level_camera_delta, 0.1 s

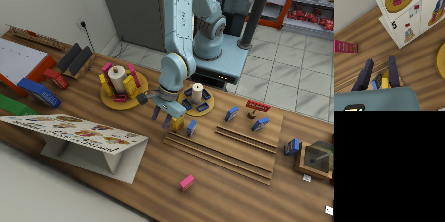R -77 576 292, -42 78 -46, -75 0 67, 36. Base. Camera 1604, -6 87 48, 100 7 0

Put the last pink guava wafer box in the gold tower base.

R531503456499508501500 B500500500
